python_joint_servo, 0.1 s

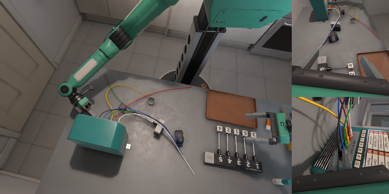R joints -1 39 30 51 103 -88 -29, 448 -626 861, 62 69 -37, 7 42 91, 10. L joints 27 24 -32 98 84 -83 101, 519 44 1009, -17 -79 -59, -90 37 -24, 110. Torso joints 798. Base. Camera 691 -404 1662, -42 3 -91, 0 100 3
right.servo_j([-0.019, 0.675, 0.521, 0.890, 1.796, -1.541, -0.499])
right.gripper.move(0.010)
left.servo_j([0.467, 0.421, -0.563, 1.716, 1.463, -1.449, 1.754])
left.gripper.move(0.110)
torso.move(0.798)
base.move(0.000, 0.000, 0.000)

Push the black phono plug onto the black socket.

right.servo_j([-0.056, 0.678, 0.511, 0.990, 1.739, -1.458, -0.467])
right.gripper.move(0.000)
left.servo_j([0.468, 0.420, -0.564, 1.714, 1.463, -1.449, 1.754])
